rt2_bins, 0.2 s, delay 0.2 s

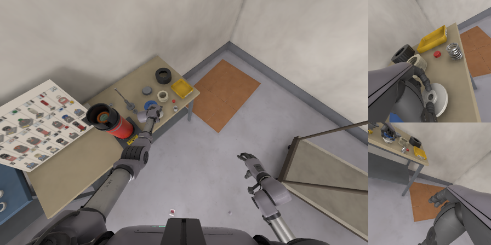R 230 -340 173, 0 0 -100, 99 15 0, 96, tips 15 -12 123, 26 105 124, 5 106 125, -16 106 122, -40 102 103. L 619 213 22, 4 -1 -100, -96 27 -4, 10, tips 14 -30 108, 23 -65 109, 5 -44 68, -11 -40 61, -27 -38 56. Base. Camera 215 1 924, 35 1 -94, 2 -100 0

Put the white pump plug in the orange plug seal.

0 128 128 128 128 128 128 0 128 128 128 128 128 128 128 128 128 128 128 128 128 128 128 128 128 132 128 128 128 255 128 128 128 128 128 128 128 128 127 128 128 127 128 127 127 128 128 128
